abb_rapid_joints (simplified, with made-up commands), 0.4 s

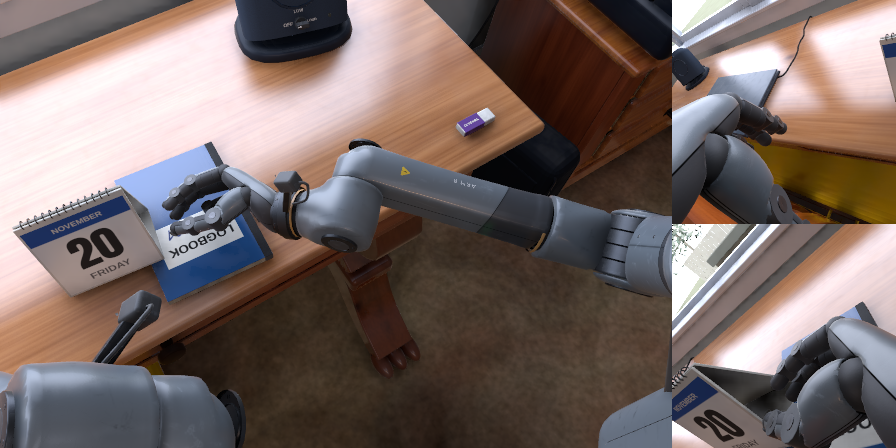R joints -11 29 7 105 -156 27 -80, 597 -315 784, 81 54 -24, 48 -84 -26, 20, tips 17 28 123, 25 65 125, 6 65 124, -13 41 66. L joints 61 29 -53 106 34 -98 71, 588 -23 927, 0 0 -100, -100 0 0, 96, tips 17 13 122, 29 -106 123, 6 -107 125, -18 -107 121. Torso joints 547. Camera 340 27 1475, 8 -48 -88, -98 -22 3
T_ROB_R: MoveAbsJ [-11.0,29.0,6.8,105.3,-156.0,26.7,-80.0], v10, fine, tool0;
T_ROB_R: g_MoveTo 20.0;
T_ROB_R: Set_thumb [16.6,28.5,123.4];
T_ROB_R: Set_index [25.2,65.1,124.6];
T_ROB_R: Set_middle [5.6,64.8,124.4];
T_ROB_R: Set_ring [-13.1,40.5,66.3];
T_ROB_L: MoveAbsJ [61.3,29.3,-53.1,106.4,34.0,-97.6,71.2], v10, fine, tool0;
T_ROB_L: g_MoveTo 96.0;
T_ROB_L: Set_thumb [17.0,12.7,122.0];
T_ROB_L: Set_index [29.1,-106.0,123.5];
T_ROB_L: Set_middle [5.6,-106.9,124.6];
T_ROB_L: Set_ring [-18.0,-107.0,121.0];
Set_torso [546.9];

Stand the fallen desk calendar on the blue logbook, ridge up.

T_ROB_R: MoveAbsJ [-4.2,21.7,6.0,99.9,-159.3,27.0,-83.6], v150, fine, tool0;
T_ROB_R: g_MoveTo 20.2;
T_ROB_R: Set_thumb [16.7,28.8,123.7];
T_ROB_R: Set_index [25.4,66.1,124.6];
T_ROB_R: Set_middle [5.6,65.0,124.6];
T_ROB_R: Set_ring [-13.3,40.9,66.2];
